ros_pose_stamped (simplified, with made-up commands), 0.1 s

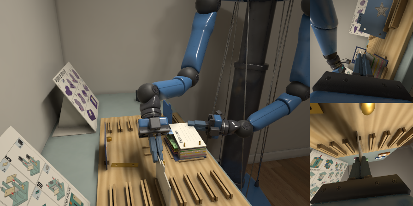R 690 -149 104, 56 49 -67, -66 75 0, 6. L 382 -156 79, 42 -91 4, -10 -9 -99, 2. Base. Camera 1171 103 489, -82 -45 -36, -49 87 1
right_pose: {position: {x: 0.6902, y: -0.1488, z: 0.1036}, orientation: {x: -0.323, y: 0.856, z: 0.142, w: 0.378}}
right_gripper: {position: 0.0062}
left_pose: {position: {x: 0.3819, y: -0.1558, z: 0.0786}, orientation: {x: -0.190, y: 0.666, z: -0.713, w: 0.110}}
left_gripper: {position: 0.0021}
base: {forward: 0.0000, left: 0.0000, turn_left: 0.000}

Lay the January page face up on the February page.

right_pose: {position: {x: 0.6902, y: -0.1487, z: 0.1038}, orientation: {x: -0.323, y: 0.856, z: 0.142, w: 0.378}}
right_gripper: {position: 0.0001}
left_pose: {position: {x: 0.3821, y: -0.1558, z: 0.0753}, orientation: {x: -0.190, y: 0.666, z: -0.713, w: 0.110}}
left_gripper: {position: 0.0003}
base: {forward: -0.0001, left: -0.0001, turn_left: 0.000}
